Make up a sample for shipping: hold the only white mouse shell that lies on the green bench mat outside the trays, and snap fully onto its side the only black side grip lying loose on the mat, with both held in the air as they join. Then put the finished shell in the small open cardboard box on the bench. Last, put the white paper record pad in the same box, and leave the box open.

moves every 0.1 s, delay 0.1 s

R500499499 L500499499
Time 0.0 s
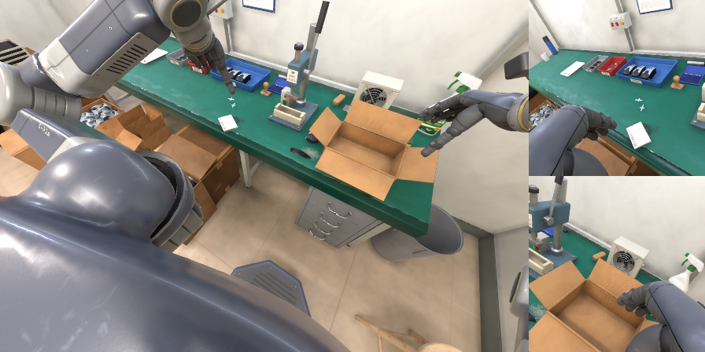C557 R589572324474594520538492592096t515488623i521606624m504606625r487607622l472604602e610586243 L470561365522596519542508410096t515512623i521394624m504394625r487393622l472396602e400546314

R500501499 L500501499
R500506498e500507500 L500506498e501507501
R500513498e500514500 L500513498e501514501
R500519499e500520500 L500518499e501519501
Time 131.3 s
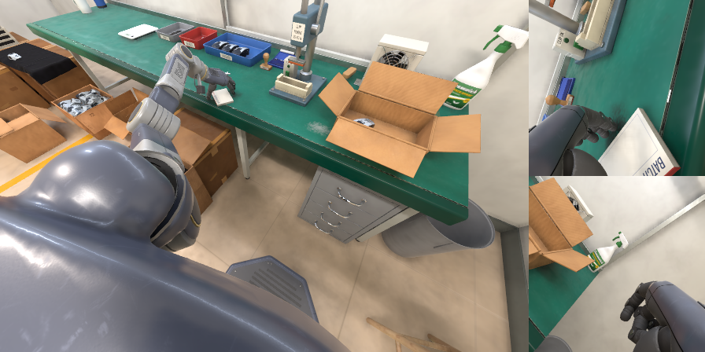C557 R628569270541586528529458586028t516517606i516576608m506544574r490540566l479539559e606599188 L448619438488592536408503461096t515511623i521399625m504399625r487398621l472399604e428575336

Lt500497501i501500500m500501500l500498499
Lt500497501i500497499l500500501
Lt500495500i500500499m500503500r500505500l500499499
Lt500494500i500503500m500505500r500506500l500504502
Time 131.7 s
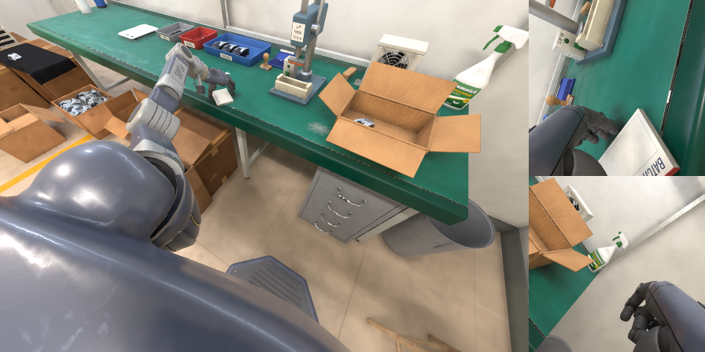C557 R628569270541586528529458586028t516517606i516576608m506544574r490540566l479539559e606599188 L448619438488592537408503461091t515506624i521401626m504401625r487400621l472399604e428576336

Li500505500r500506500l500499499
Lt501494500i500504500m500505500r500506500l500498499
Lt501493501i500504500m500505500r500506500l500497499
Li500505500m500505500r500506500l500498499
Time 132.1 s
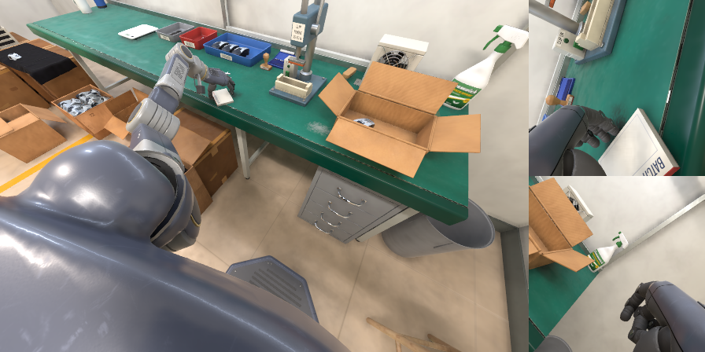C557 R628569270541586528529458586028t516517606i516576608m506544574r490540566l479539559e606599188 L448618438488592536408503461078t515500624i521406625m504407625r487407621l472398604e428575336

Lt500493500i500505500m500505500r500506500l500501500
Lt501495500i500504500m500505500r500506500l500504502
Lt501501500i500499500m500505500r500505500l500505502
Lt501497500i500502500m500500499r500502500l500508504
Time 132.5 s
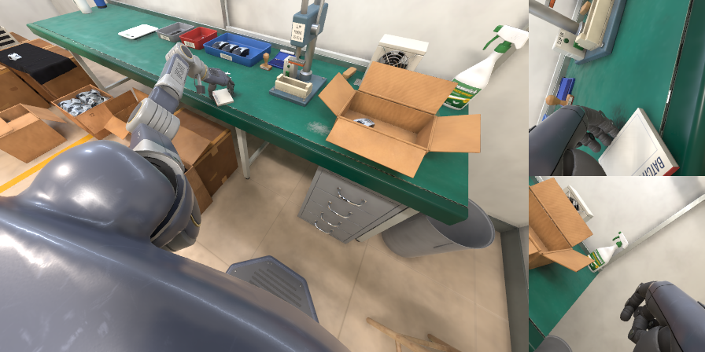C557 R628569270541586528529458586028t516517606i516576608m506544574r490540566l479539559e606599188 L448618438488592536408503461072t514497624i521409625m504412625r487415621l472402606e428575336

Lt501490501i500505501m500501500l500510503
Lt501484500i500508500m500502499
Lt501484500i500508500m500504500
Li500509500
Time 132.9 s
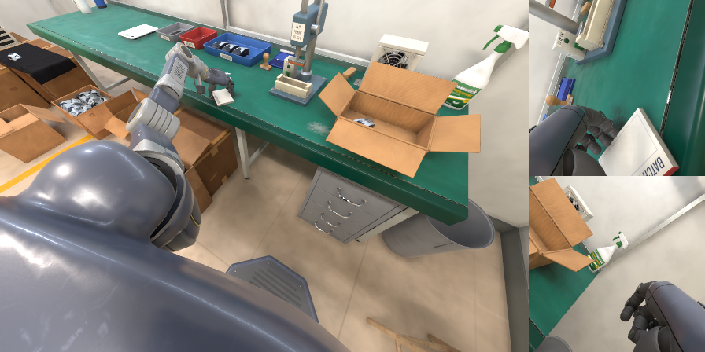C557 R628569270541586528529458586028t516517606i516576608m506544574r490540566l479539559e606599188 L448618438488592537408503461069t514495624i521409625m504413625r488416621l473414609e428576336

Lt502485500i500510500m500504500r500501500l500501500
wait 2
L501494500
L503486500
L505479501
L506477501
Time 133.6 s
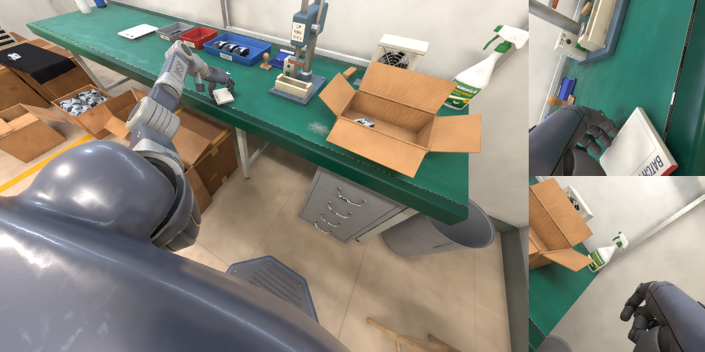C557 R628569270541586528529458586028t516517606i516576608m506544574r490540566l479539559e606599188 L449615438488592536408503461069t515495625i521409625m504413625r488417621l473415609e428573336

L505485501
L502494500
hold
hold
